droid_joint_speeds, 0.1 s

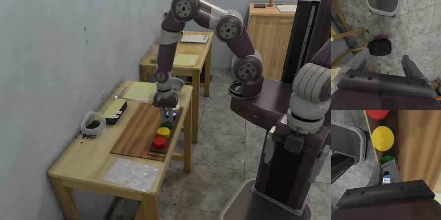R joints 63 29 25 114 0 15 89, 199 -464 69, -2 4 -100, 45 -89 -5, 22. L joints -16 4 23 97 0 56 16, 404 89 280, 0 0 -100, 0 100 0, 94. Torso joints 621. Base. Camera 934 162 755, -63 -55 -55, -63 77 -4

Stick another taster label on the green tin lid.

[0.01, 0.03, 0.03, 0.02, 0.00, -0.08, 0.00, 0.76, 0.00, 0.00, 0.00, 0.00, 0.00, 0.00, 0.00, 0.00, -0.001, 0.000, 0.000, 0.00]
